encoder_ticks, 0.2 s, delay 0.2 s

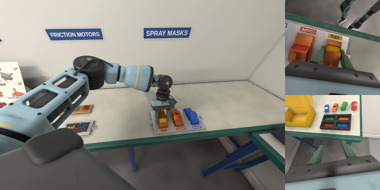R joints -7 14 92 135 -115 87 -8, 150 -633 106, 62 -42 -67, -57 -82 -1, 58. L joints 125 24 -110 78 -58 75 -99, 527 101 36, -31 -23 -92, -59 81 -1, 47. Torso joints 364. Base. Head 30 40. Camera 203 42 474, 67 38 -64, 49 -87 0
1970,2203,3096,3583,742,3034,1955,58,3471,2327,796,2940,1389,2904,923,47,364,0,0,2048,2385,2504

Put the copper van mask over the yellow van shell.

1970,2204,3096,3583,742,3034,1955,58,3471,2327,796,2939,1389,2904,923,63,364,0,0,2048,2383,2504
